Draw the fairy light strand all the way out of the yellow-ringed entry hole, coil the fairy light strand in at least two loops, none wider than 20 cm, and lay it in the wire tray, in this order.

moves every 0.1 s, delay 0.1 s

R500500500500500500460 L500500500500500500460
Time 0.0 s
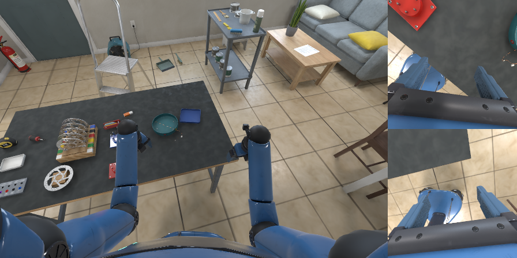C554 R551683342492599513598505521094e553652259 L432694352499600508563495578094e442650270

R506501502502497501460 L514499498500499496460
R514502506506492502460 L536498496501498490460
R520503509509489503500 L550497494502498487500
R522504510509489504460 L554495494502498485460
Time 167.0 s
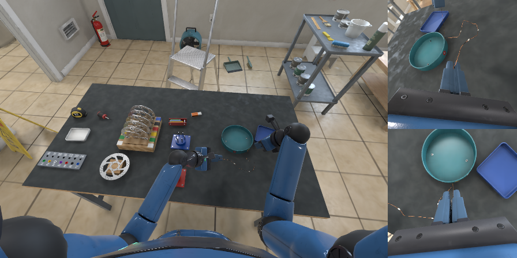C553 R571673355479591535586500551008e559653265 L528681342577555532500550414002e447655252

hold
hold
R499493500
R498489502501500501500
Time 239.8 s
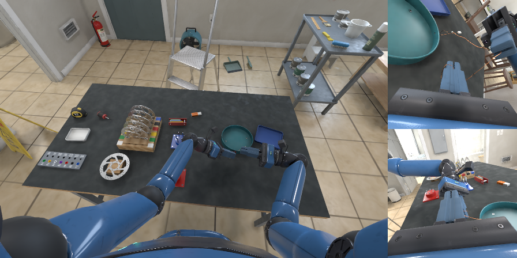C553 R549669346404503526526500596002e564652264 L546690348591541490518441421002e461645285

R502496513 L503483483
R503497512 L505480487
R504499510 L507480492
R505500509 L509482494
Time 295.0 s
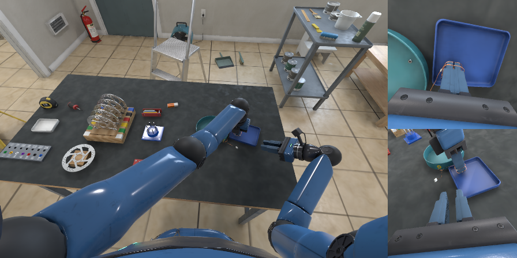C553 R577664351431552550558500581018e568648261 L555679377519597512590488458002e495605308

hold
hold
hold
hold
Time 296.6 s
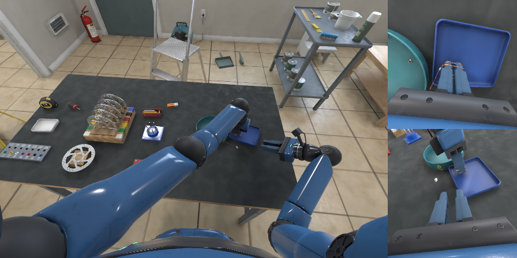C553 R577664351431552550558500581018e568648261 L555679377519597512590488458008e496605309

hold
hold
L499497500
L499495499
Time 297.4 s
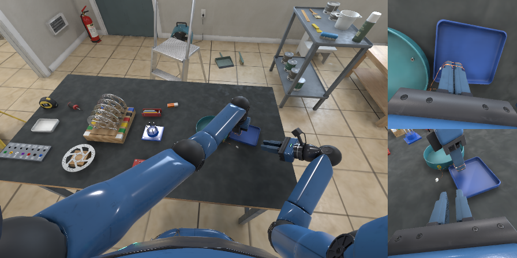C553 R577664351431552550558500581018e568648261 L555676377519597512590488458006e495607308

L499496499
hold
hold
hold
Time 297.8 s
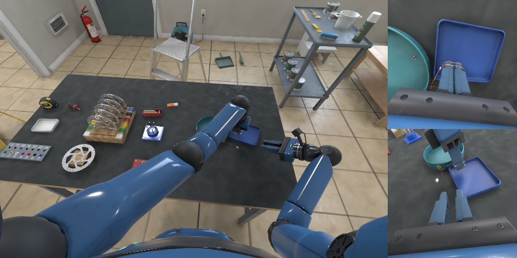C553 R577664351431552550558500581018e568648261 L555675376519597512590488458006e494608307

hold
hold
hold
hold
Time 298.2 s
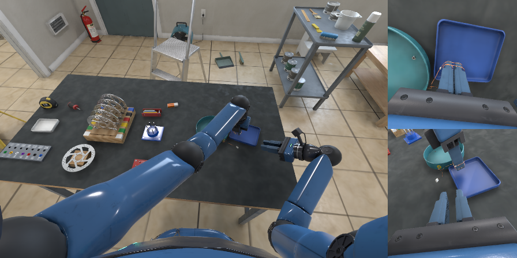C553 R577664351431552550558500581018e568648261 L555675376519597512590488458006e494608307

hold
hold
hold
hold
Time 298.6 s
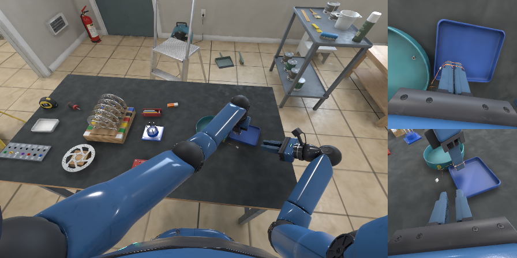C553 R577664351431552550558500581018e568648261 L555675376519597512590488458006e494608307

hold
hold
hold
hold
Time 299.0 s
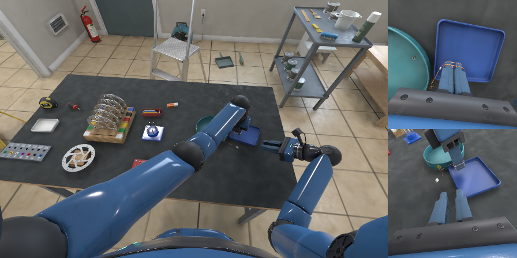C553 R577664351431552550558500581018e568648261 L555675376519597512590488458006e494608307

hold
hold
hold
hold
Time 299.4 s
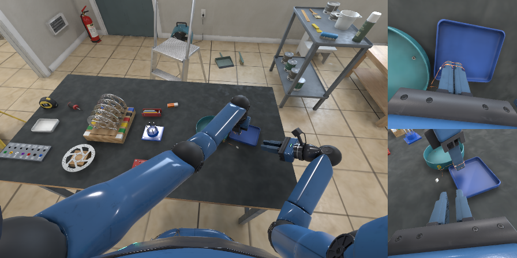C553 R577664351431552550558500581018e568648261 L555675376519597512590488458006e494608307

hold
hold
hold
hold
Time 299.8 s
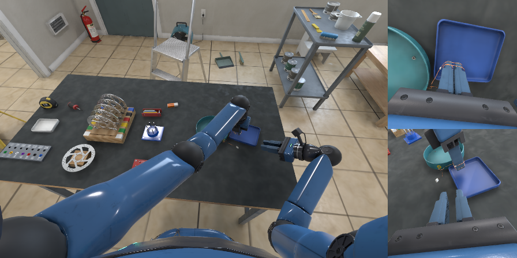C553 R577664351431552550558500581018e568648261 L555675376519597512590488458006e494608307

hold
hold
hold
hold
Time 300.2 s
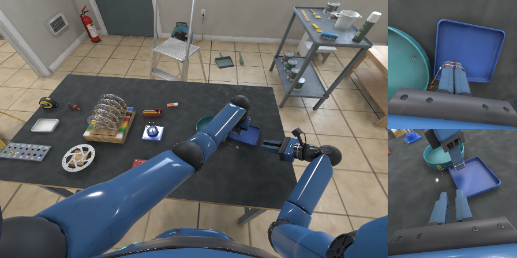C553 R577664351431552550558500581018e568648261 L555675376519597512590488458006e494608307

hold
L500500500500500500505
L500502501
L501505501
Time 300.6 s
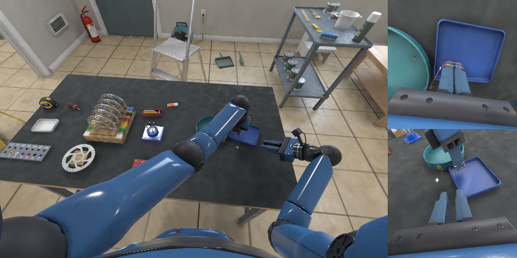C553 R577664351431552550558500581018e568648261 L555675376519597512590488458006e494608307

L501506500
L501506500
L501505501
L501505501
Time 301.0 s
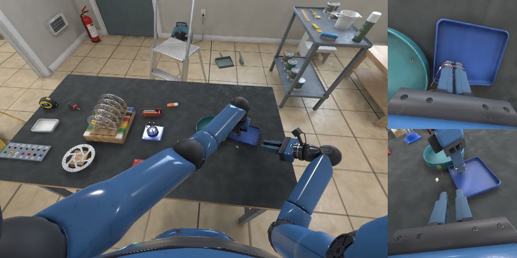C553 R577664351431552550558500581018e568648261 L555678377519597512590488458008e495606308

hold
hold
hold
L500500500
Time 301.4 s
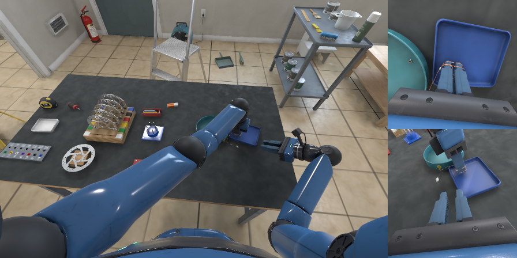C553 R577664351431552550558500581018e568648261 L555679377519597512590488458008e495605309

hold
hold
hold
hold
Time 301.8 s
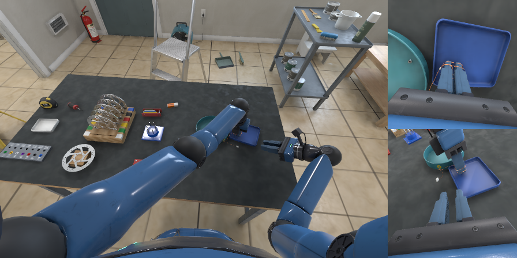C553 R577664351431552550558500581018e568648261 L555679377519597512590488458008e496605309

hold
hold
hold
hold
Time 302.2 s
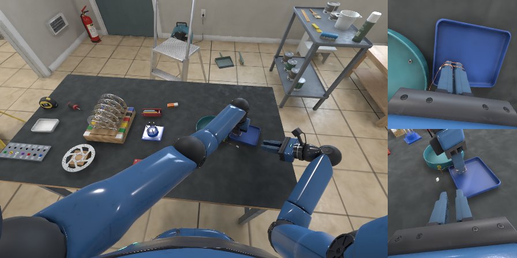C553 R577664351431552550558500581018e568648261 L555679377519597512590488458008e496605309

hold
hold
hold
hold
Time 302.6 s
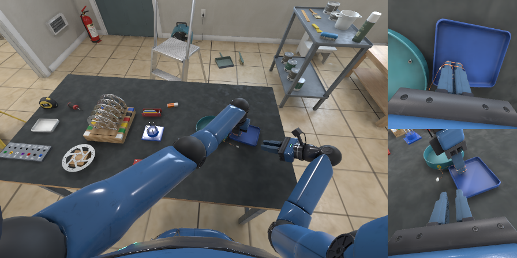C553 R577664351431552550558500581018e568648261 L555679377519597512590488458008e496605309

L500500500500500500503
L500500500500500500497
hold
hold
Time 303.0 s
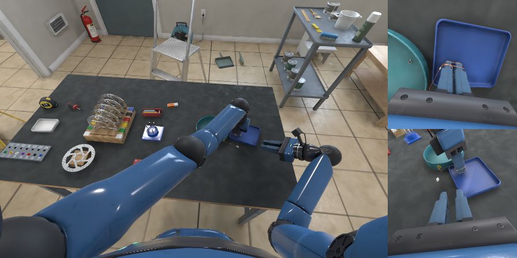C553 R577664351431552550558500581018e568648261 L555679377519597512590488458008e496604309

L500499500500500500506
hold
hold
hold
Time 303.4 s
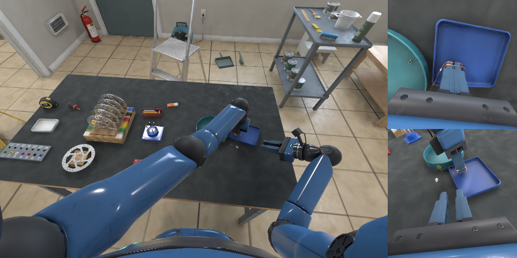C553 R577664351431552550558500581018e568648261 L555679377519597512590488458003e496604309

hold
hold
hold
L500498499
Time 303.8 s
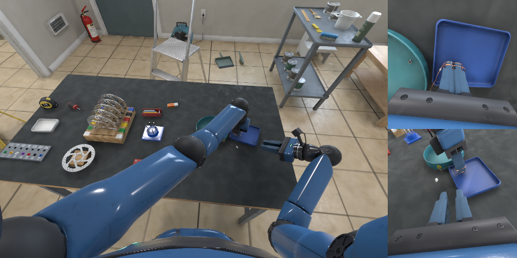C553 R577664351431552550558500581018e568648261 L555679377519597512590488458004e496604309

L499496499
L499494499
L498494499
L499494499
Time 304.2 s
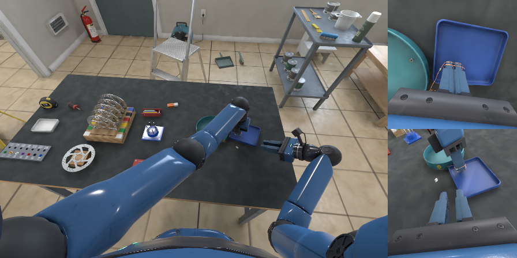C553 R577664351431552550558500581018e568648261 L555677377519597512590488458004e495606308

L499493499
L499495499
hold
hold
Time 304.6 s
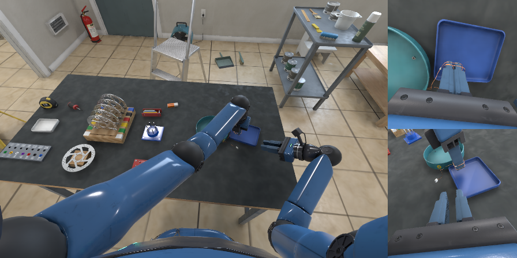C553 R577664351431552550558500581018e568648261 L555675376519597512590488458004e494608307

hold
L500499500
hold
hold
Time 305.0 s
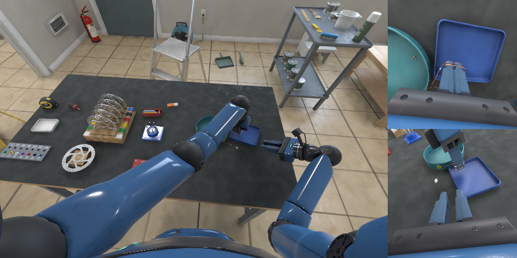C553 R577664351431552550558500581018e568648261 L555675376519597512590488458004e494608307

hold
hold
hold
hold
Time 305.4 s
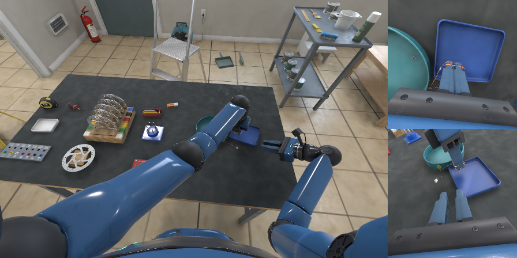C553 R577664351431552550558500581018e568648261 L555675376519597512590488458004e494608307

hold
hold
hold
hold
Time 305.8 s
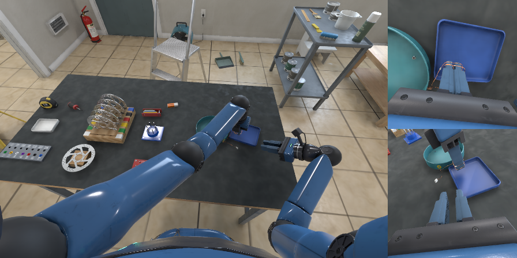C553 R577664351431552550558500581018e568648261 L555675376519597512590488458004e494608307

hold
hold
hold
hold
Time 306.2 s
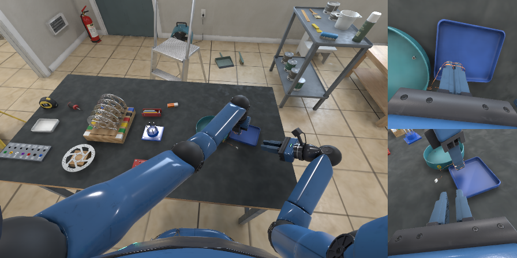C553 R577664351431552550558500581018e568648261 L555675376519597512590488458004e494608307

hold
hold
hold
hold
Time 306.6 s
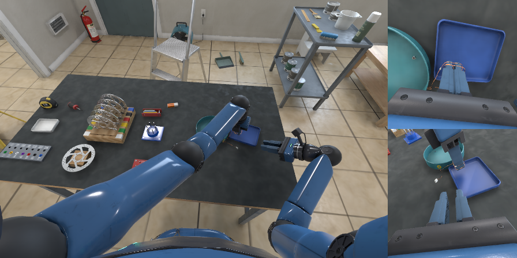C553 R577664351431552550558500581018e568648261 L555675376519597512590488458004e494608307

hold
hold
hold
hold
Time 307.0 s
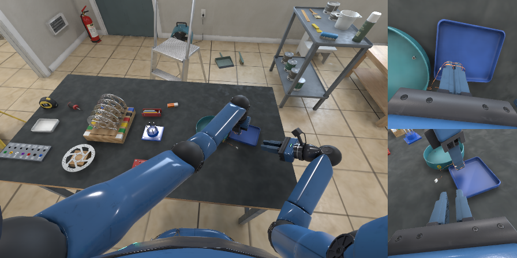C553 R577664351431552550558500581018e568648261 L555675376519597512590488458004e494608307

hold
hold
hold
L501503500500500500512
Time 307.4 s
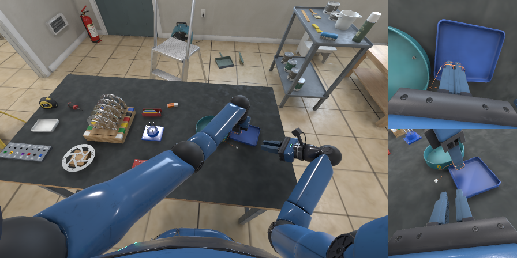C553 R577664351431552550558500581018e568648261 L555675376519597512590488458004e494608307

L501505501
L501505501
L501505501
L501506501
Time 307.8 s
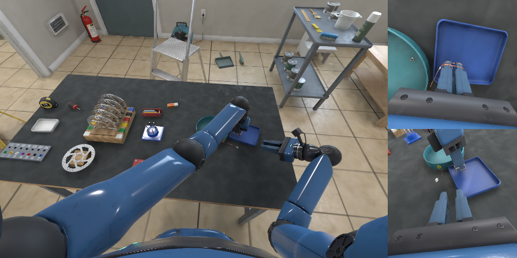C553 R577664351431552550558500581018e568648261 L555677377519597512590488458009e495607308

L501505500
L501503500
hold
hold
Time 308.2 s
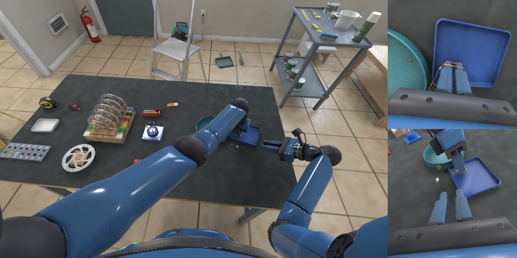C553 R577664351431552550558500581018e568648261 L555679377519597512590488458009e496604309

hold
hold
hold
hold
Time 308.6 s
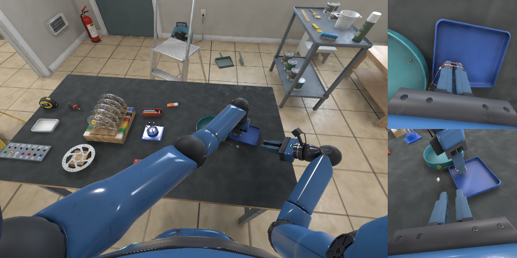C553 R577664351431552550558500581018e568648261 L556679377519597512590488458009e496604309

hold
hold
hold
hold
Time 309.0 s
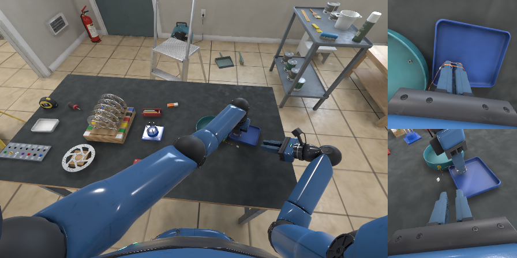C553 R577664351431552550558500581018e568648261 L556679377519597512590488458009e496604309

hold
hold
hold
hold
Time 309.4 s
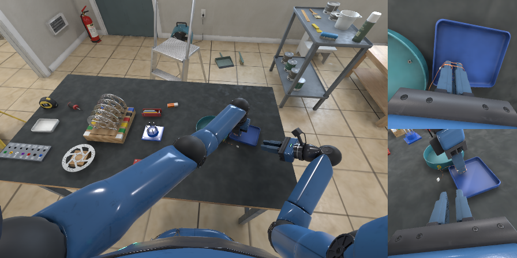C553 R577664351431552550558500581018e568648261 L556679377519597512590488458009e496604309

hold
hold
hold
hold
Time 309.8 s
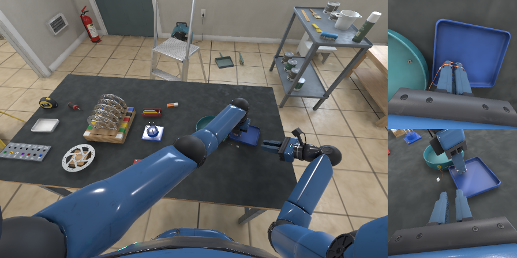C553 R577664351431552550558500581018e568648261 L556679377519597512590488458009e496604309

hold
hold
hold
hold
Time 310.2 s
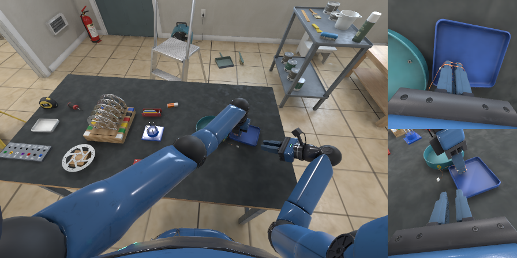C553 R577664351431552550558500581018e568648261 L556679377519597512590488458009e496604309

hold
hold
hold
hold
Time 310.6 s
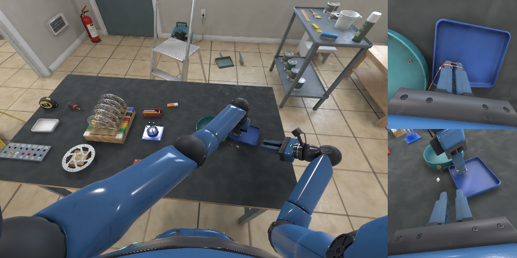C553 R577664351431552550558500581018e568648261 L556679377519597512590488458009e496604309

hold
L500500500501500500497
hold
hold
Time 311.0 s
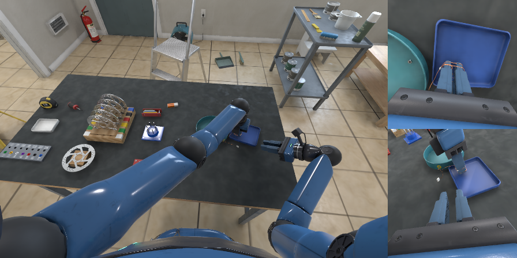C553 R577664351431552550558500581018e568648261 L555679377519597513590488458009e496605309

L500499500500500500506
hold
hold
hold
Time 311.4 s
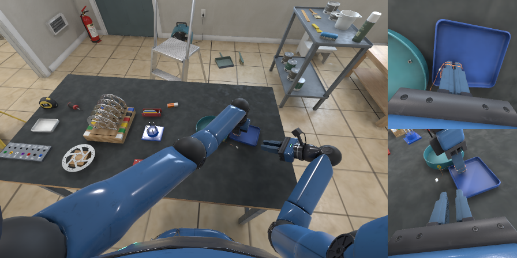C553 R577664351431552550558500581018e568648261 L555679377519597513590488458005e496605308

hold
hold
hold
L500499499
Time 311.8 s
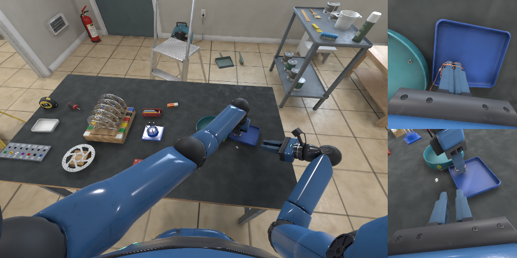C553 R577664351431552550558500581018e568648261 L555679377519597513590488458005e496605308

L499496499
L498493499
L498491499
L498491499
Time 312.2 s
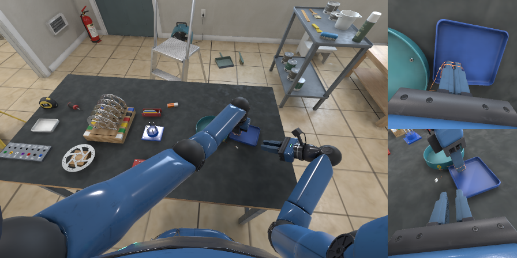C553 R577664351431552550558500581018e568648261 L555677377519597513590488458005e495607307

L498491499
L498493498
L499495499
hold
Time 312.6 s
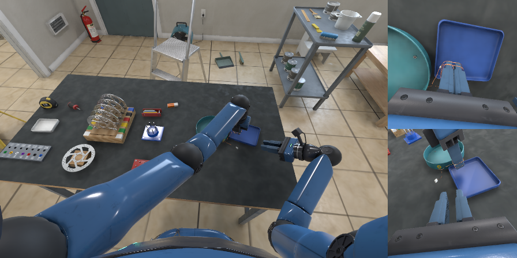C553 R577664351431552550558500581018e568648261 L554674376519597513590488458005e494610306

L500500500
hold
hold
hold
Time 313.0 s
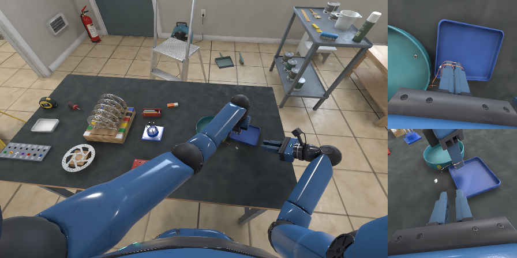C553 R577664351431552550558500581018e568648261 L554674376519597513590488458005e494610306

hold
hold
hold
hold
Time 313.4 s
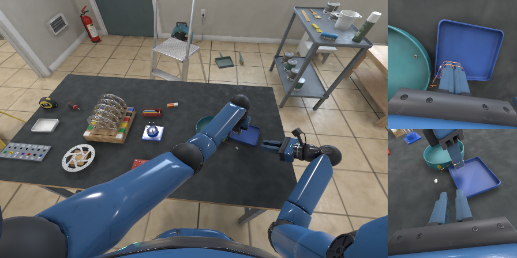C553 R577664351431552550558500581018e568648261 L554674376519597513590488458005e494610306

hold
hold
hold
hold
